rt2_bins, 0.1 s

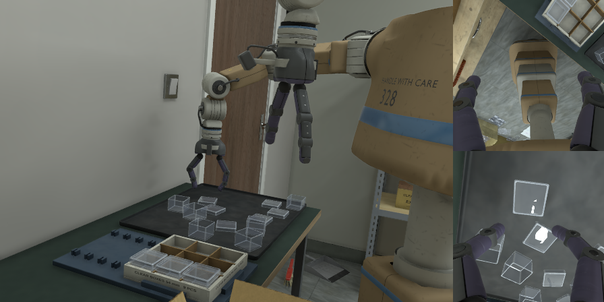R 331 -582 69, 0 0 -100, -96 30 0, 63, tips 0 -40 146, 0 40 147. L 344 39 314, 0 0 -100, 0 -100 0, 126, tips 0 75 146, 0 -74 147. Base. Camera 600 659 422, -25 -95 -19, -97 24 8

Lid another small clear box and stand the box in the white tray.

0 126 122 128 128 128 124 127 128 128 128 128 128 128 128 128 128 128 128 128 0 128 128 128 128 128 128 128 128 128
